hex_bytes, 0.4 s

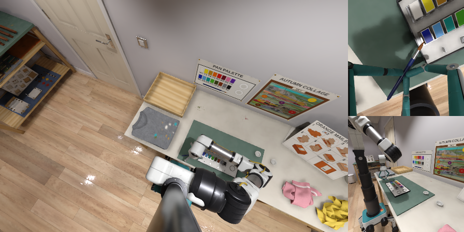R 138 1217 136, 0 100 0, 12 0 -99, 4, tips 0 -13 166, 5 3 167, -5 4 167. Base. Camera 2039, 0 93 36, 100 0 0

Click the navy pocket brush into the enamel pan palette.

C00A4D7BF809800B81FFF800800800800800800800800800800800800
